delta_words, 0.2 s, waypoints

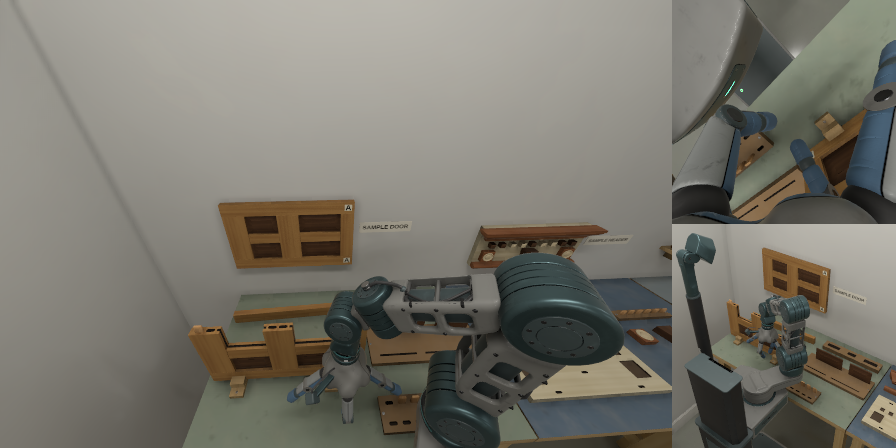R 21 627 243, 1 99 -11, -6 11 99, 30, tips 0 -25 158, 124 0 138, 0 24 157, -124 0 138. Base. Camera 784, 0 52 86, 100 0 0

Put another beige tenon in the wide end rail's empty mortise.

R right 48 down 21 away 12 tipnear 3 open 1t500500500i500500500m500500500r500500500 B500500500
